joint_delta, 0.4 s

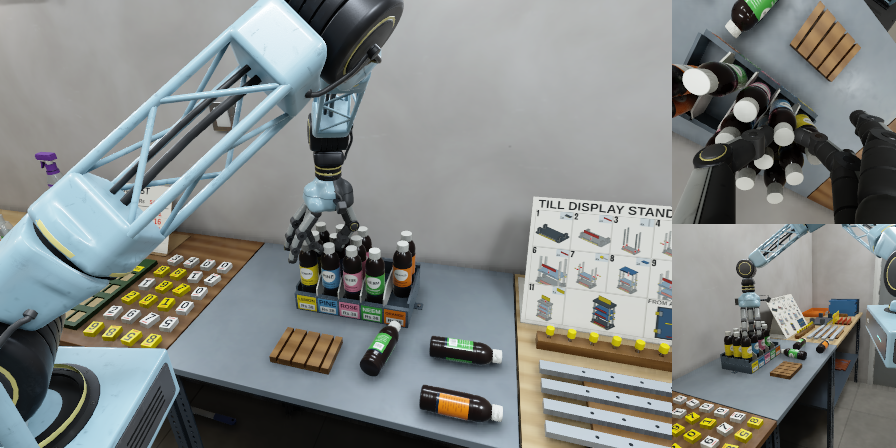R joints 63 54 55 101 -49 56 -99, 665 -272 186, -2 6 -100, -36 93 7, 23, tips 0 -25 175, 30 94 176, 0 22 177, -30 94 176. Torso joints 606. Base. Camera -228 -406 717, 88 11 -47, 9 -99 -6

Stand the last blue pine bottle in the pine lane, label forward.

R508488509499513511491502t500497500i500503499m500502500r500503499 B500500500
